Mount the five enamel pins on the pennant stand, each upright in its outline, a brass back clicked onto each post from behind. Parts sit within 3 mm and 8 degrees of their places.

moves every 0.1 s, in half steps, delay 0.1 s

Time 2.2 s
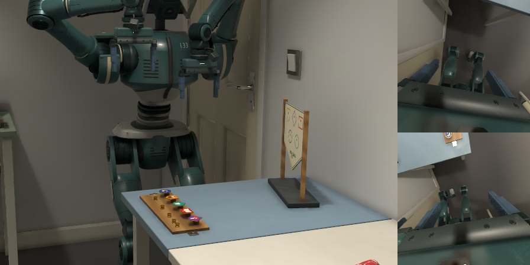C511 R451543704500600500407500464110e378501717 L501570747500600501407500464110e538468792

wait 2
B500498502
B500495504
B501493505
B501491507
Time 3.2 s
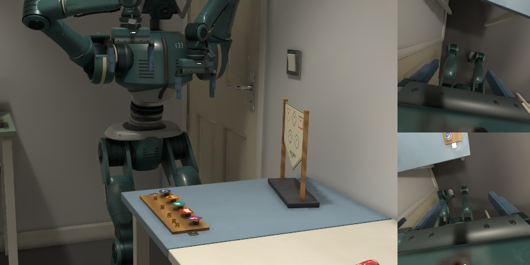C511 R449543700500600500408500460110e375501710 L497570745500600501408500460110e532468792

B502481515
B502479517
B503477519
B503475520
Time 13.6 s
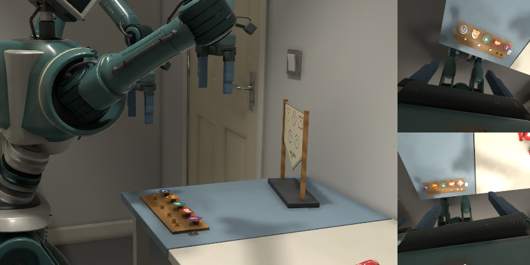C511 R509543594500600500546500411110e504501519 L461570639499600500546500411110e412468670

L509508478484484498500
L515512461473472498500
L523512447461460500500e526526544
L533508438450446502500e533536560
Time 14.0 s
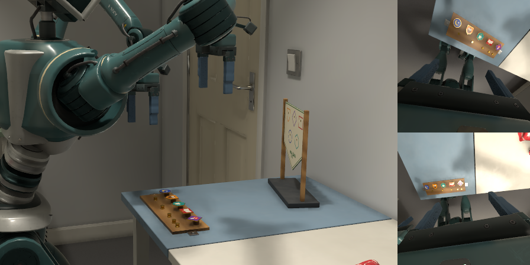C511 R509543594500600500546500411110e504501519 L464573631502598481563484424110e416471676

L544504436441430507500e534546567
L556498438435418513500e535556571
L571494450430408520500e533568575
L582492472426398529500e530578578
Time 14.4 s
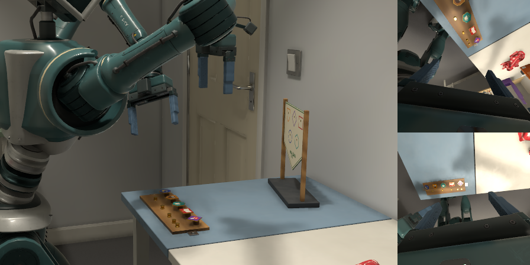C511 R510543594500600500546500411110e504501519 L476573617517580443594470486110e424483691

L589498498425392538500e525586578
L591512527427388545500
L586530555430388548500
L575550578436392550500
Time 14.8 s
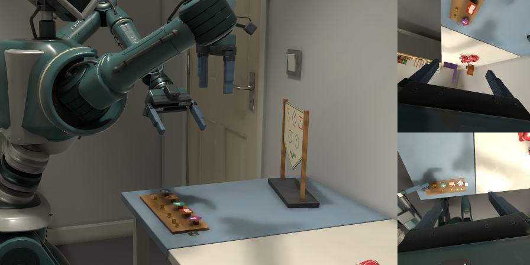C511 R510543594500600500546500411110e504501519 L495575622549556434572516567110e428502706

L556566593442396550500e494590549
L535576597448404546500e490580537
L516580592456416541500
L500578582467428535500
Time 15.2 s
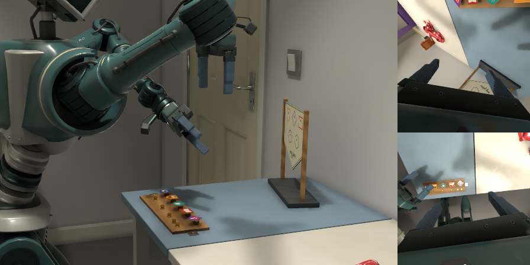C511 R510543594500600500546500411110e504501519 L504591642570556457500561579110e426520716

L492566565476442529500
L488550547483460521500
L492530527491476512500
L496512511
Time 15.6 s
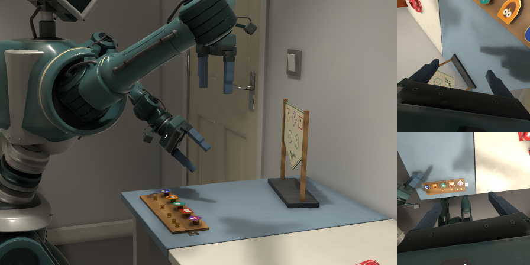C511 R509543594500600500546500411110e504501519 L502603652572563472465568564110e423528719

hold
hold
hold
hold
R504512506503498497460 L498500499497492503460
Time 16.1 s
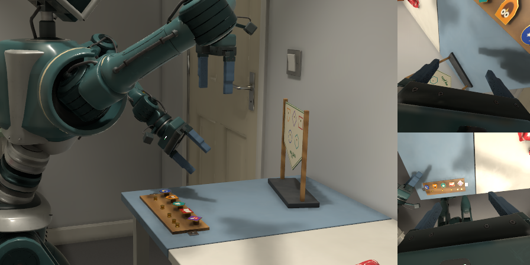C511 R510543594500600500546500411110e504501519 L502603653572564473465568564110e423528719

R513526511505496491460 L496502500493482506460
R530548522510492487460 L490504503488470508460
R549568534515490482460 L488506504483460511460
R564580544519488479463e518532503 L486506503480454512460
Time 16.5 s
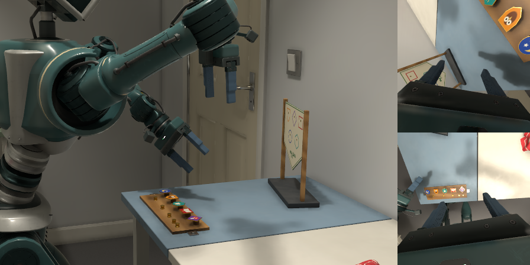C511 R516553599509599508551502414078e507505519 L500603653573566483448570549077e424532719

R574584548519488478500 L484506502480450514500
R577586549518486475500 L481508504480450514500e524514488
R579586550518486475500 L481508504480450514500
R579584550520488476500 L482508502480450514500
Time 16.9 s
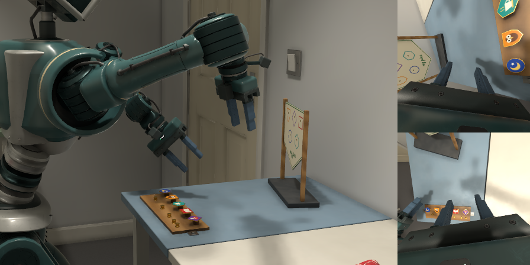C511 R532572609525594523560504420050e512514522 L496605654569572499428568514046e428535717

R580582553520488476500 L481508504479450515500
R580582553520486476500e520542525 L480508503480450514500
R579582552520486476500 L480510503480448514500
R578580554520488476500 L480510501480450514500
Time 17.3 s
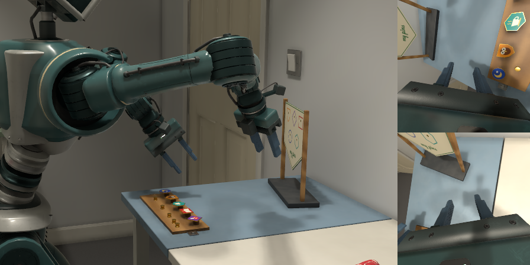C511 R550590621537584539568504427050e517524528 L492607655558580512424559474046e433540714

R575580555519488478500 L480510501479450515500
R571578554518488477500e508536523 L479510498479450515500e517512489
R564570551517488479500e511566543 L479510498480450514500e512512492
R546550542513492484500e507566531 L479510498480450514500e510514491
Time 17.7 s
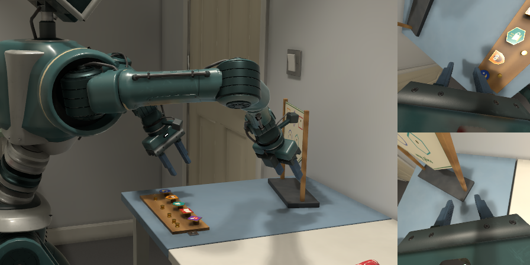C511 R565606633545571553575501434050e520537537 L487609655542589519435544438046e436543712

R531534525509496488500 L481512499480450514500
R516514513 L479512498480450514500
R505504504 L479512498480450514500
L482512497480450514500
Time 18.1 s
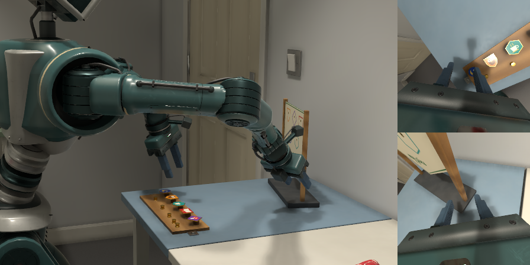C511 R569611636548567557577500436050e521542540 L482611654525595518460527412046e436548712

L482514495479450515500
L482516495479450515500
L486516497480450514500
L489514496480452512500e490512505
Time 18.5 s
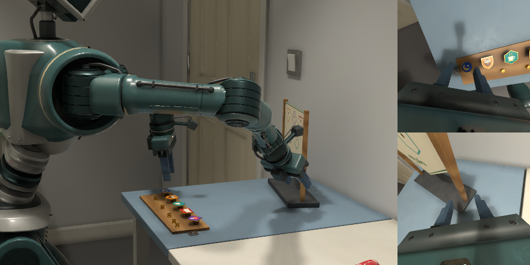C511 R569611637548567557577500436050e521542540 L479614653509599509496510401046e435553712

L491514495483458511500e490512505
L494510498488470508500
L496506499492482505500
L501502498495490502500
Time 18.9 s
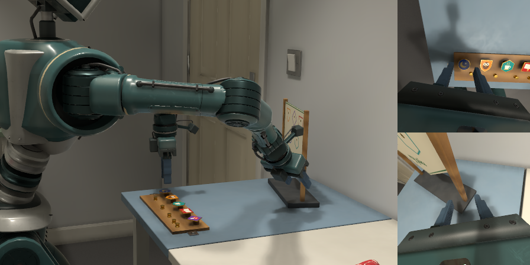C511 R569611636548567557577500436050e521542540 L477617653501600500519500402046e433555713

hold
L500500500
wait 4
R503502503 L500508500
R506504507 L499516497500502500500
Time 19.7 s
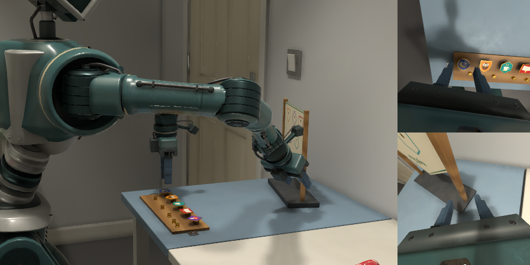C511 R569611637548567557577500436050e521543541 L478617653501600500521500402046e432556713

R510512513500498500500 L499526497
R512518518500498500460 L498532499502502501500
R514522520500500500460 L500528500
R512520518500500500460 L500518500
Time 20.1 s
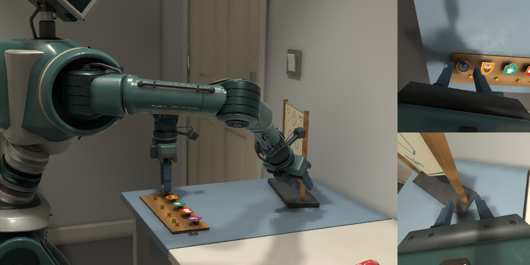C511 R572614640547567557577500436042e521544546 L477623652500600500519500402046e433559712

R508514512500500500463 L500508500
R507506505 L500502500500500500460
L500500500500500500460
R501502503 L500500500500500500460
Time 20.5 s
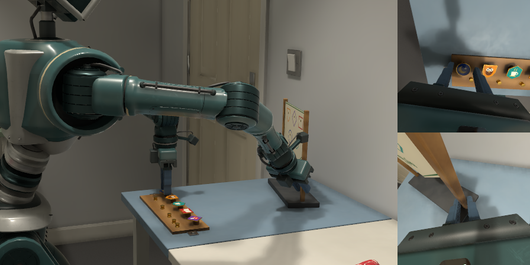C511 R573616642547567557577500436017e521546548 L477624652500600500519500402037e433559712

L500500500500500500467
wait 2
R499502502
R496502499 L502496501
R488502491501498498500 L502488501
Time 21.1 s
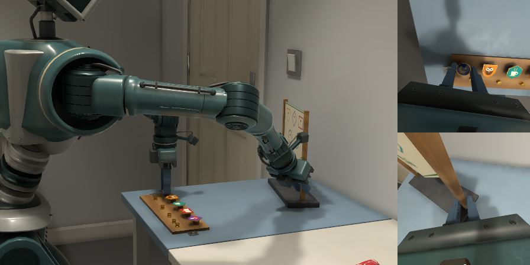C511 R573616642547567557577500436016e521546548 L477624652500600500519500402032e433559712

R475502482500496500500 L500478500
R463502468498494499500 L500470500498500499500
R450502457498490499500 L502464501495506496500
R440502449498490499500 L507460505492516493500
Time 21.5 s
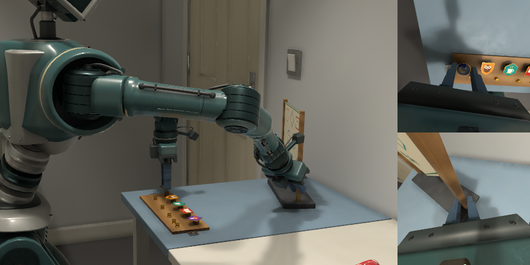C511 R568616638546566559579501438017e520547539 L477619652501600499519499402032e432556713

R432502448498488499500 L515458510485528488500
R425500450497488501500 L526460516481534482500
R420500456497486501500 L532462523476538478500
R416500463497484501500 L537466527472540474500
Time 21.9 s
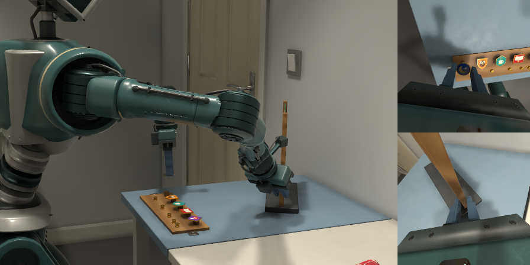C511 R553616628541566563584501446015e517548524 L482610655510599486496486401032e423554718

R412500477498480499500 L542470529471538469500
R412500489498480499500 L543472532470536467500
R412500505497478501500 L545472533470534467500
R408500520497474501500 L547474533469530464500e467514507
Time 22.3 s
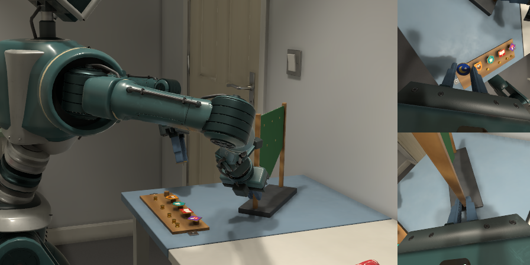C511 R535616623532566568590500457012e514549518 L491604661523588459464469412032e413556722

R409500535500470500500 L547476533470528461500
R414500546500468500500 L547474533471526459500
R416500555500466500500 L547476533472522457500
R420500561500466500500 L550476532472520455500
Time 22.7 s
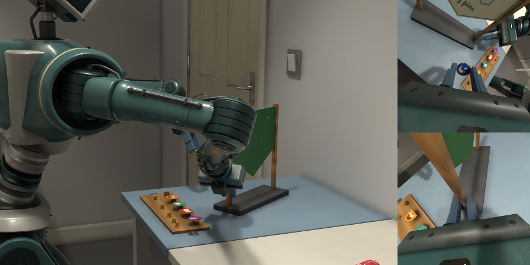C511 R517616631519567572597500475016e517550524 L502598668535567434438464430032e409562721

R431500561500470500500 L550476530473518453500
R446500556500476500500 L551478528476516452500
R459500544500482500500 L550478526479514449500
R468500537500486500500 L549478523482512448500
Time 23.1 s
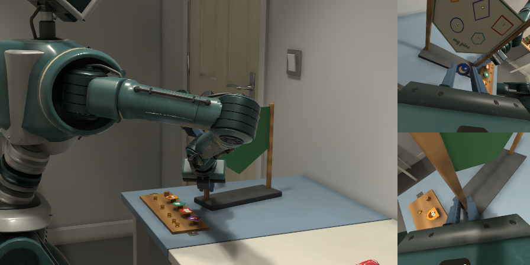C511 R504616642505567574600500493016e520549536 L513593675544537418419477446032e415573715

R480500524 L550480515484510447500
R488500515501494498500 L548482504486510447500
L541486494490508455500
R494500504500498500500 L530490490494504466500
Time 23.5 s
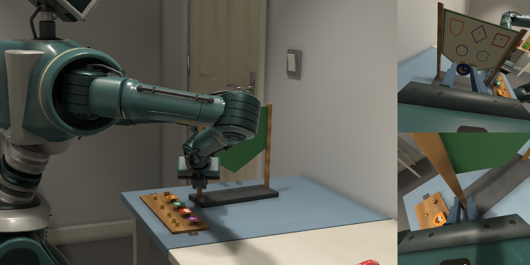C511 R501616646501567574600500498016e520549539 L524588677546508411411505454032e428579705

L516494493497502480500
L506498496499502491500
hold
hold
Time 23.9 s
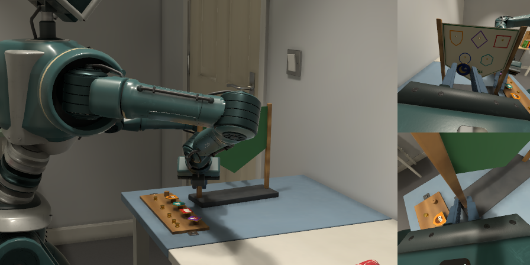C511 R501616646501567574600500498016e520549539 L527587676545500411412516456032e432579702

hold
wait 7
L497500501
hold
hold
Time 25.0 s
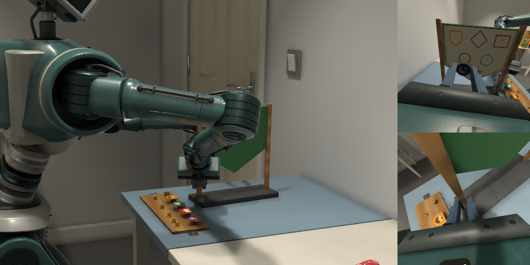C511 R501616646501567574600500498016e520549539 L527587676545500411412516456032e431579702

hold
R496500505
R498500506
R500500506
R502500507
hold
R502500507500500500516
hold
R503500503
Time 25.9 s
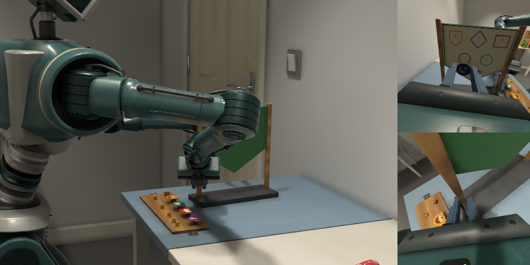C511 R501616647501567574600500499026e520549540 L527587676545500411412516456032e431579702

hold
L501500498
L502500494
L507500488
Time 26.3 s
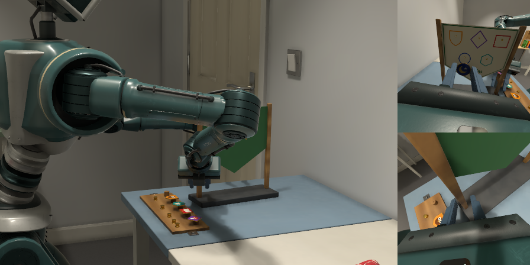C511 R501616647501567574600500499032e520548540 L527587676545500411412516456032e431579702

R500494494 L510500480e507498498
R499488487 L515500473e510496495
R498480478497502501500 L515500472500502500500
R496474471497506503500 L513500473
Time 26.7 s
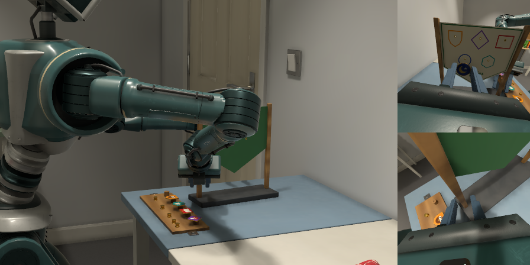C511 R501614645501567574600500498032e520546537 L529587671544500410411516456032e434579701

R489472474491516507500 L509500482
R479476481483526511489 L506500490
R468486494477534515500
R459496501473540520500 L501500498
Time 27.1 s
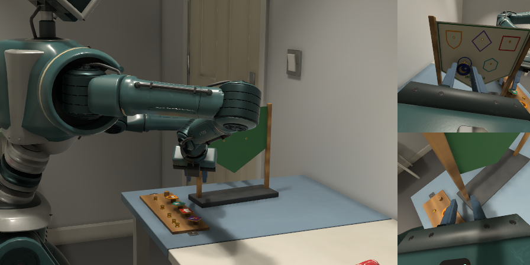C511 R498609640507574567598506483026e520543538 L531587668544500410411516457032e435579699

R455502506470544521500 L500500500
R454506508471544519500
R453510510471544519500
R454512508470544521500
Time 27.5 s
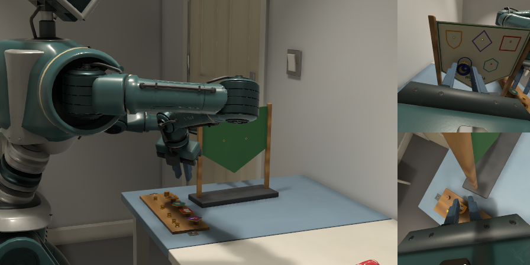C511 R488610641513588546586513450021e520543557 L531587667544500410411516457032e435579699

R454514508470544521500
R451516509471544519500
R454520508471544519500
R457524507473544520500
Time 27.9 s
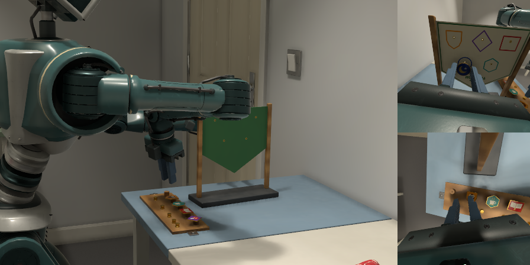C511 R478613643510597520562510422021e516547574 L531587667544500410411516457032e435579699

R464524505476538517500
R473522504480530514500
R484516502487520510500
R494508500494510504500
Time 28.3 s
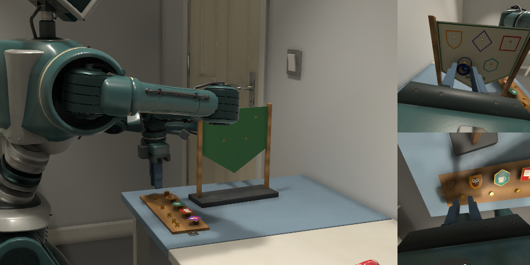C511 R470618644501600501538501408021e512552582 L531587668544500410411516457032e435579699

hold
R500502500
hold
hold
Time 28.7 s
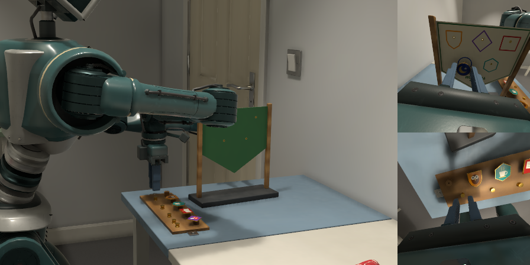C511 R470619644501600500536500407021e512552582 L531587667544500410411516457032e435579699

hold
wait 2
R502506501499500502495 L501500496
R501516503 L502500490
R501526503502500501500 L504502484
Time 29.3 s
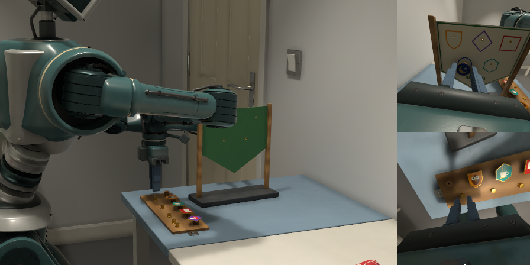C511 R470620644500600500536500407016e512553582 L531587666544500410411516457032e435580699

R501530503 L505502482500502500500
R502526501 L505500482
R500518500500498500500 L507500483
L506500485
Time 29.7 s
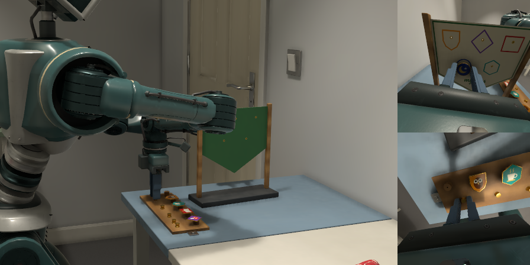C511 R471626644500600501536501407016e511556582 L533587663543500410411516458032e436580698

R500502500500500500484 L505500487
L504500491
L503500493
L502500494
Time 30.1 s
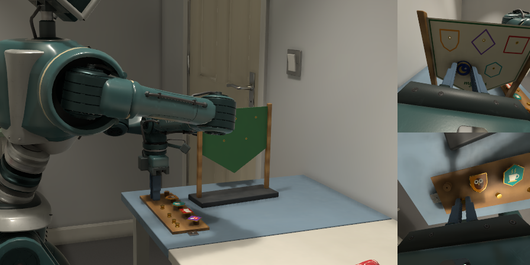C511 R471626644500600501536501407010e511556582 L533587660543500410411516457032e436581697

L501500496
R500492500502500501500
R500478496505502504500
R499454485510506513500
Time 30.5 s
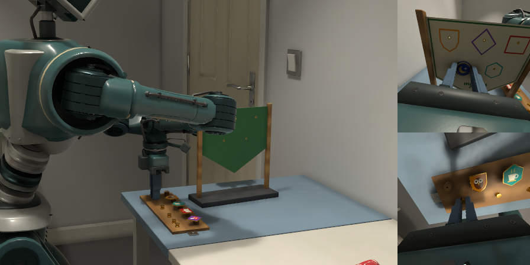C511 R470624644499600502536503407010e512555581 L534587660543500410411516458032e436581697

R502434473517510522500
R517426455523514528500
R535426443527518534500
R555434436529518535500
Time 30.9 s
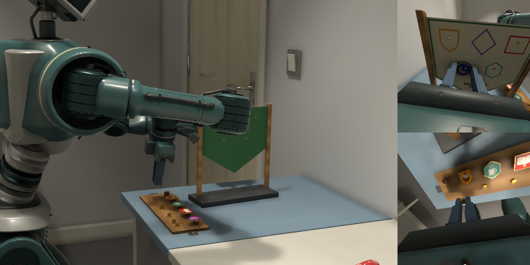C511 R474608635480596520523525406010e520552556 L534587660543500410411516458032e436581697

R570444435531518536500
R582456438530518538500
R591462443529518537500
R599468455529518535500
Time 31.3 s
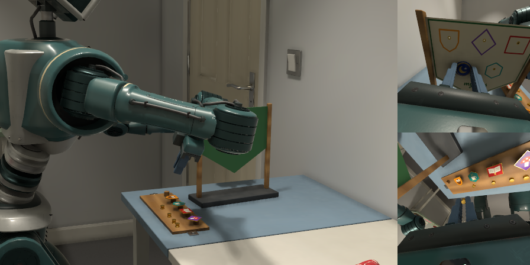C511 R492597621460580545500550413010e515554521 L534587660543500410411516458032e436581697

R605472468531518536500
R610476487531518536500
R610478509531518536500
R603482540531518536500 L500500500
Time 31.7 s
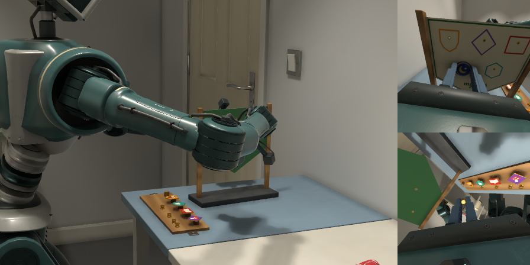C511 R516591618449553568474565429010e510559513 L534587660543500410411516457032e436581697

R592484566531520536500e517540567
R574488591529520535500
R557490608530518533500
R538490611528518532500
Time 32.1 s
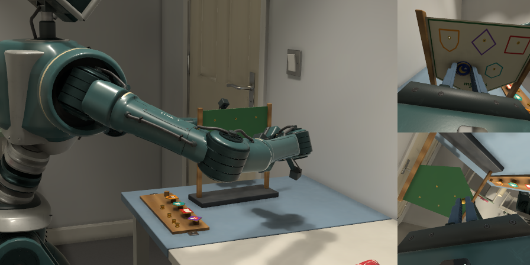C511 R533588636450522584447569450010e513569531 L534587660543500410411516458032e436581697

R527492603525516529500
R513494576517512522500
R505496549510508513500
R501498524506504507500
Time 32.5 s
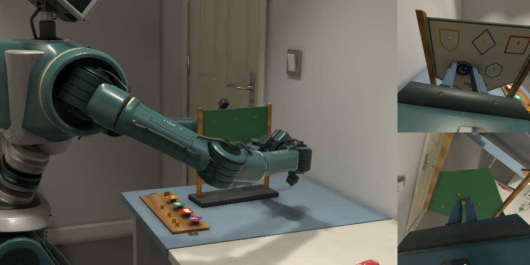C511 R537586653456501590432565465010e512576547 L534587660543500410411516458032e436581697

hold
R497500503500500500500
R497500501
hold
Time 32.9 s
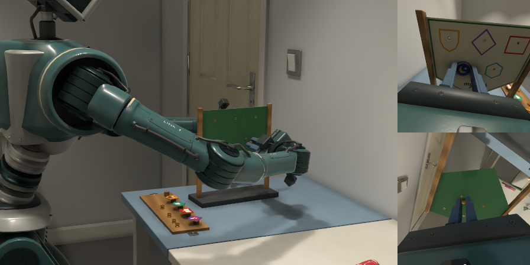C511 R537586654456500590431564467010e512576548 L534587660543500410411516458032e436581697

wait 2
R497498507
R494494515
R491492522
R492494525
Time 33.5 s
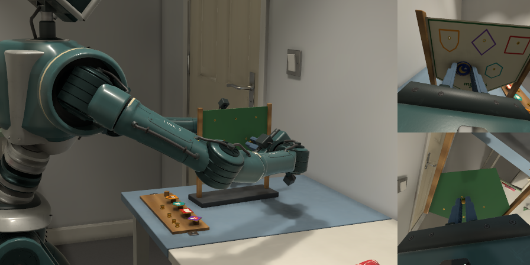C511 R536585656456500590431564466010e512576550 L534587660543500410411516458032e436581697

R494496521
R492498516
R494500510
R497502507
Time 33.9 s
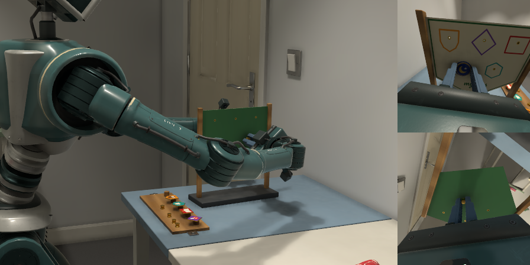C511 R535584660456500590431564466010e512576552 L534587660543500410411516458032e436581697

R499502504
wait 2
R496500505 L502498494
R495500507 L502498490
R490500509500498500500 L503498486
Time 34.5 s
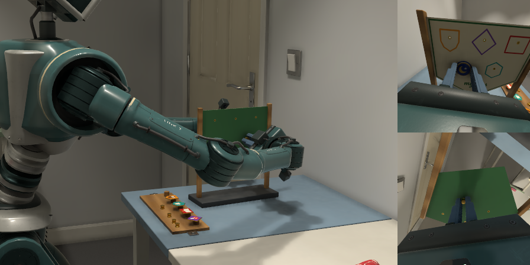C511 R535584661456500590431564467010e512576552 L534587660543500410411516457032e436581697

R486500514 L504498480
R485498516 L504498478499504497500
R483498517503496499500 L505496476
L505496476
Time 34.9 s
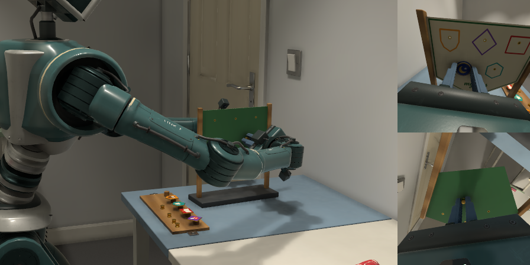C511 R535585661456500590431564467010e512576553 L534587660543500410411516457032e436581697

hold
hold
R489498513500498500500 L503498482500502500500
R493498508 L502498488
R496498505500500500500 L500500494
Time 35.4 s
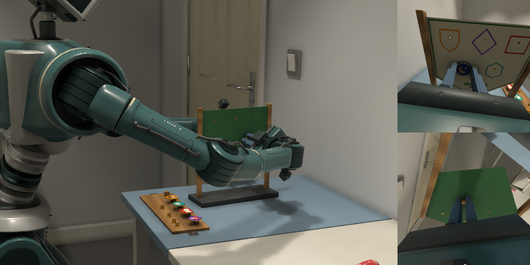C511 R535584660456500590432565466010e512576553 L534587660543500410411516457032e436581697

R499500502500500500511 L501500498500500500512
hold
L500502500
hold
